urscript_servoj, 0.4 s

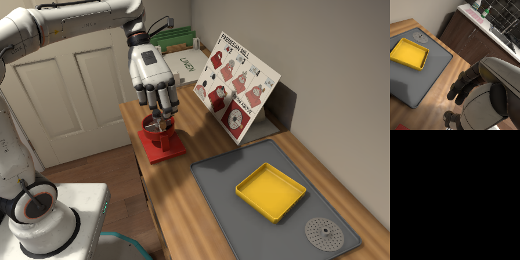R joints -55 0 99 -76 123 76, 401 259 255, 2 -1 -100, 46 -89 2, 23, tips 22 44 175, 33 88 177, 9 89 176, -14 57 92, -30 56 83. Torso joints 395. Camera 528 -448 786, -4 75 -66, 100 2 -4
servoj([-0.9648, -0.0005, 1.7289, -1.3297, 2.1422, 1.3246])
rq_move(212)
set_thumb([0.022, 0.044, 0.175])
set_index([0.033, 0.088, 0.177])
set_middle([0.009, 0.089, 0.176])
set_ring([-0.014, 0.057, 0.092])
set_little([-0.030, 0.056, 0.083])
set_torso([0.395])

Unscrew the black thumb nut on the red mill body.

servoj([-1.0672, 0.2549, 1.4457, -1.4272, 2.5370, 1.3935])
rq_move(194)
set_thumb([0.021, 0.039, 0.177])
set_index([0.033, 0.093, 0.178])
set_middle([0.009, 0.093, 0.178])
set_ring([-0.014, 0.057, 0.094])
set_little([-0.030, 0.055, 0.085])
